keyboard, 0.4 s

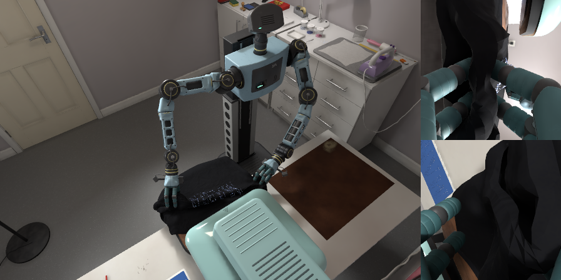R -262 1133 629, -3 71 -70, 0 71 71, 53, tips 18 -34 131, 19 35 131, -19 35 131, -19 -34 131. L 152 1155 741, -70 19 -69, -13 -98 -14, 0, tips 18 0 128, 19 -16 129, -19 -18 130, -19 0 128. Camera 1991, -6 74 67, 100 7 0

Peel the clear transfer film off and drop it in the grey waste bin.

R> d4 f1 s5 i9 q4 j7 x1 index 0 -3 0 L> x1
